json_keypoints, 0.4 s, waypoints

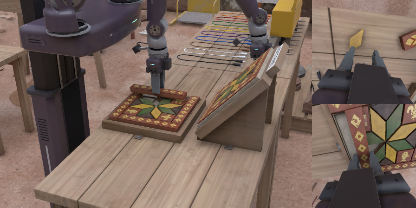R 237 67 80, -1 -1 -100, 0 -100 1, 31. L 549 387 57, 16 -2 -99, -9 -100 0, 50. Base. Camera 767 -1189 711, -35 82 -45, 92 38 -3
{"right": {"points": [238.1, 67.7, 200.0, 237.3, 92.2, 79.8, 237.3, 41.7, 80.1]}, "left": {"points": [529.1, 388.9, 175.4, 545.8, 352.1, 57.1, 551.9, 421.6, 57.0]}, "base": [0.0, 0.0, 0.000]}

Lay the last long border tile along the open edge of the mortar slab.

{"right": {"points": [238.2, 103.5, 198.9, 237.2, 124.6, 79.0, 237.3, 84.2, 78.7]}, "left": {"points": [550.3, 415.5, 175.8, 568.9, 378.8, 57.8, 575.6, 448.2, 57.8]}, "base": [0.1, 0.0, 0.000]}
